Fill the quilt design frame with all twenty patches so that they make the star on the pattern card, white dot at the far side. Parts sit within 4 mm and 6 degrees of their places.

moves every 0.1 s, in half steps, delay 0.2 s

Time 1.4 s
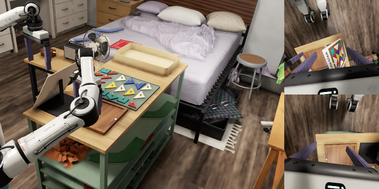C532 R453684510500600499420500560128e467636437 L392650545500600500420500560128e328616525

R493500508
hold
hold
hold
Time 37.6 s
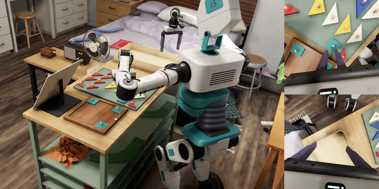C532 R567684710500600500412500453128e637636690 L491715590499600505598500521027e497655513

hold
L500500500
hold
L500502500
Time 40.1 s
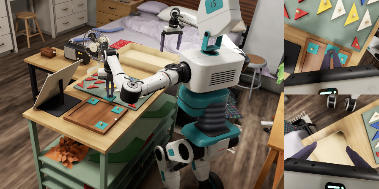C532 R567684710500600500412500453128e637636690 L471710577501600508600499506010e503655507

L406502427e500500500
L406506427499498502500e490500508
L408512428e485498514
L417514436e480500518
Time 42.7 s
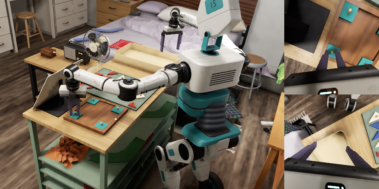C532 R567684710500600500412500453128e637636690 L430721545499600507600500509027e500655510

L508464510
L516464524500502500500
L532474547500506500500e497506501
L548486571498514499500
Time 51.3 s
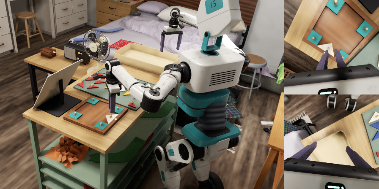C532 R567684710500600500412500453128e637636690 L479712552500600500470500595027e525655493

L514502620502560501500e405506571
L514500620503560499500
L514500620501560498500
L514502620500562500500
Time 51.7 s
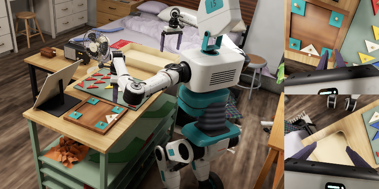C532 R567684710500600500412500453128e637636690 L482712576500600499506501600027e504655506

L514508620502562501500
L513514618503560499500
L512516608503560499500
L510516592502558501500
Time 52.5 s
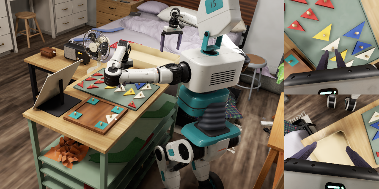C532 R567684710500600500412500453128e637635690 L487716623500600499581500559027e479660549

L498500499502500501500
hold
L500504500
L500518500
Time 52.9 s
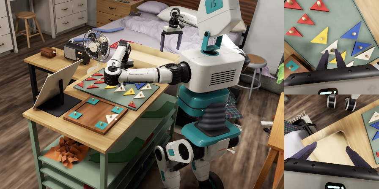C532 R567684710500600500412500453128e637635690 L487717625500600500584500554027e479660551

L500532500
L498528499
L500514500500500500473
L500504500
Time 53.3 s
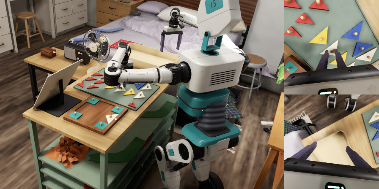C532 R567684710500600500412500453128e637635690 L487720625500600500584500554027e479661550

hold
hold
hold
hold
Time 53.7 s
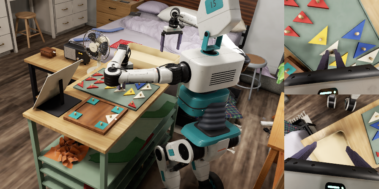C532 R567684710500600500412500453128e637635690 L487722625500600500584500554012e479661550

L500498500
L500488500
L499474497
L496464488
L489460472
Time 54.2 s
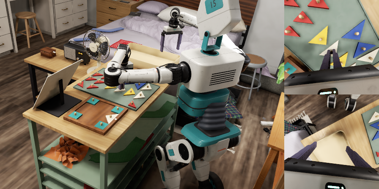C532 R567684710500600500412500453128e637635690 L487721625500600500584500554010e479661550

L477462449501490498500
L468470425499478497500
L459482402498462499500
L452490389497446501500
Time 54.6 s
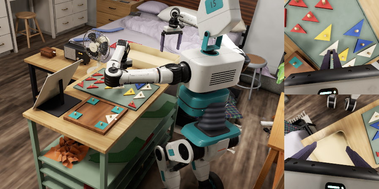C532 R567684710500600500412500453128e637635690 L484713618500600500582500557010e481659544

L451496384500438500500e551490400
L451498384500438500500e558496409
L448500385497438501500
L448500385497438501500
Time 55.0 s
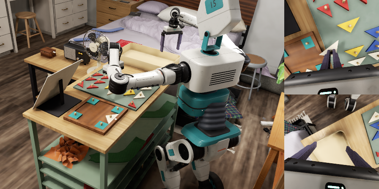C532 R567684710500600500412500453128e637636690 L475710595500600501556499583010e490656522

L451500384499438502500
L451502384499438502500e552500452
L448506385498438499500
L450510386498438499500
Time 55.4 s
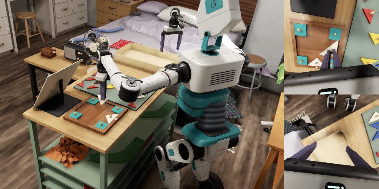C532 R567684710500600500412500453128e637636690 L464710570500600501512499599010e504655506

L457512397497438501500
L463512414499442502500
L473512440499456502500e512504491
L482510464499472502500
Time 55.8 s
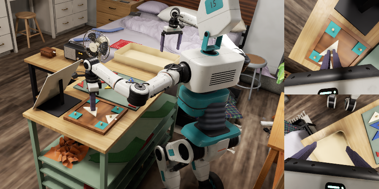C532 R567684710500600500412500453128e637636690 L453712545501600501464500593010e512654500

L493506484
L498502496497496501500
L500500500
hold
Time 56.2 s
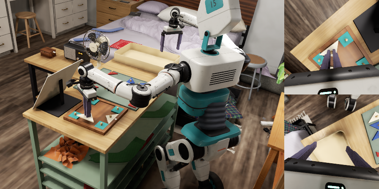C532 R567684710500600500412500453128e637635690 L449714536500600501444500583010e514654498

L500502500
L502516501
L502530501500502500500
L501530503
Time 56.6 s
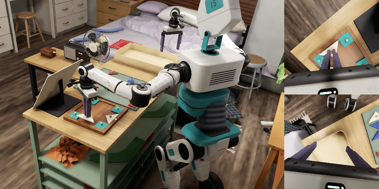C532 R567684710500600500412500453128e637635690 L449714536500600500443500582010e514654498

L500522500
L498512499
L498506496502500501517
L498502496
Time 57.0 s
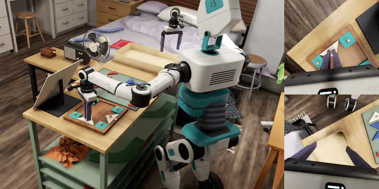C532 R567684710500600500412500453128e637635690 L449720536500600499444500583010e514654498

L499500497500500500500
hold
hold
hold
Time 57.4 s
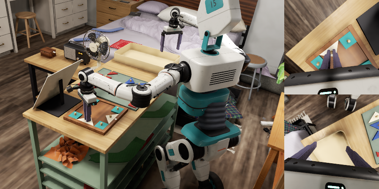C532 R567684710500600500412500453128e637635690 L449721535500600500444500583016e515655498

L499498502
L500484500
L502470501
L511464509
L522464522e504504498
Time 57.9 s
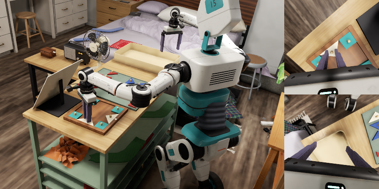C532 R567684710500600500412500453128e637635690 L449720535500600500444500583027e515654498

L541474544501508498500
L559486564501518498500
L576494579500532496500
L586498589501544494500e490508505
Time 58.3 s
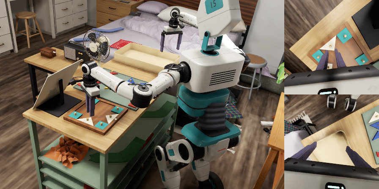C532 R567684710500600500412500453128e637636690 L454712541500600500446500584027e516654498

L592500595501552494500e478512513
L594502596501554494500e470504519
L594502596502552492500e455504531
L593500598502552492500e444508543
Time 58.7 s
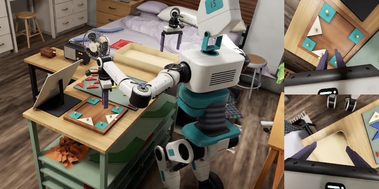C532 R567684710500600500412500453128e637635690 L472711559502600500474501596027e514655499

L593500598501552494500e431502564
L594502596500552493500e422504579
L593508598500554493500e417508599
L589514596500554493500
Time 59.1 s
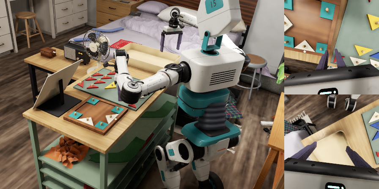C532 R567684710500600500412500453128e637636690 L492712580506600499513501599027e501655508

L582516585499552495500
L570514573499550495500
L550514553500538496500
L530512532500524496500
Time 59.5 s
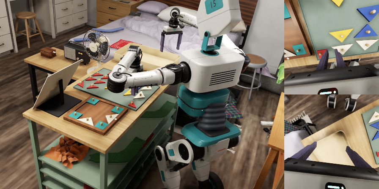C532 R567684710500600500412500453128e637636690 L511714600508599494551501586027e484657533

L514506515
hold
hold
hold
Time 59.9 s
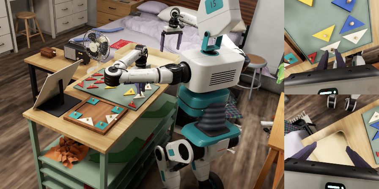C532 R567684710500600500412500453128e637636690 L519716608509599491567501574027e480659547

L499518502
L497534501
L497528501
L500514500500500500473
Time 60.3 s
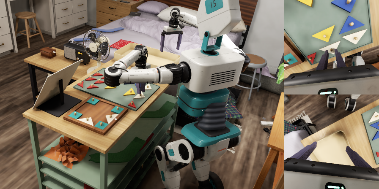C532 R567684710500600500412500453128e637636690 L519718609509599492567500574027e480660547

hold
L500502500
hold
hold
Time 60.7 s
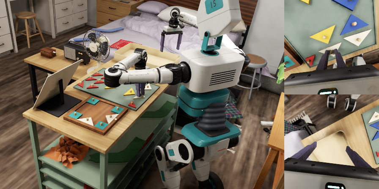C532 R567684710500600500412500453128e637636690 L518722609509599491567500575027e480660547

hold
L500498500
L500486500
L498474499
L491464495
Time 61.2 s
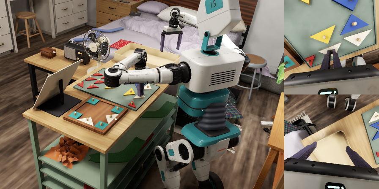C532 R567684710500600500412500453128e637636690 L518722609509599492567500575010e480660547

L479460485500502500500
L458462472500514500500
L439472458500528500500
L422482448500552500500
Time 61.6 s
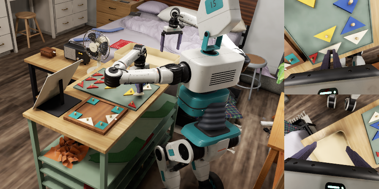C532 R567684710500600500412500453128e637636690 L516715607509599492567500574010e480659544

L411490442499576502500
L407496437499586502500
L407500437499586502500
L407506437499586502500e532500442
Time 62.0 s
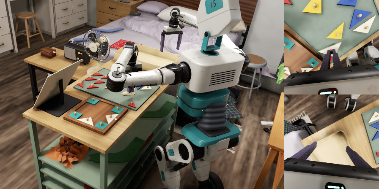C532 R567684710500600500412500453128e637636690 L500710596506599490590499544010e486657530

L408512440499588502500
L417514445499588502500
L430514453499584502500
L451512468499564502500
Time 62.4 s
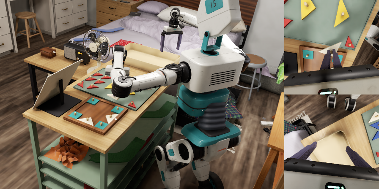C532 R567684710500600500412500453128e637636690 L480711583498599489598499480010e494656517

L469510481499540502500
L486506492499520502500
L497502498
hold
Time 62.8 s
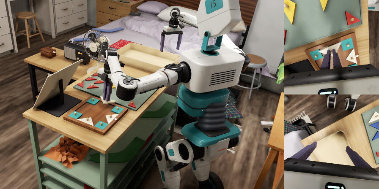C532 R567684710500600500412500453128e637636690 L468714575493599490578500437010e499655511

hold
L499516502
L497530501
L498530499e501504498
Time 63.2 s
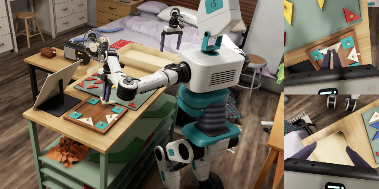C532 R567684710500600500412500453128e637636690 L468714575492599490576500435010e499655511

L500522500e502506497
L501512503
L502506504500500500517
L502502504
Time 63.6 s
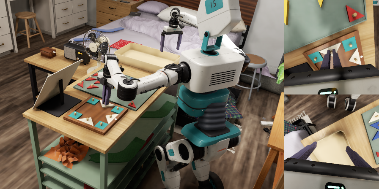C532 R567684710500600500412500453128e637636690 L468720575492599490576500435010e499655511

hold
hold
hold
hold
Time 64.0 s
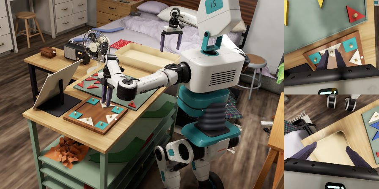C532 R567684710500600500412500453128e637636690 L468721575492599490576500435027e499655511

L500496500
L500484500
L502470501
L510464511
L522464522
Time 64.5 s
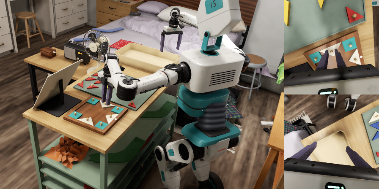C532 R567684710500600500412500453128e637636690 L468718575492599490576500435027e499655511

L541476541500504500500
L563488559501510498500
L580496576501518498500
L590500587501526498500
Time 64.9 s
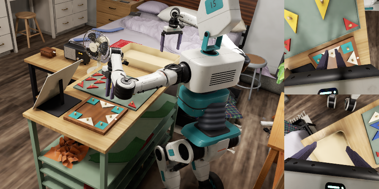C532 R567684710500600500412500453128e637636690 L475712582492599491575500434027e496656514

L594502592502530497500
L596500593502530497500
Re500498500 L596500593502530497500e456504623
L596502593502530497500
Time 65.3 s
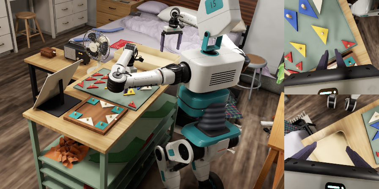C532 R567684710500600500412500453128e637636690 L494712601491599493560500420027e486657530

L596508593502530497500
L595514590503530495500
L584516581503530495500
L571516569502528497500
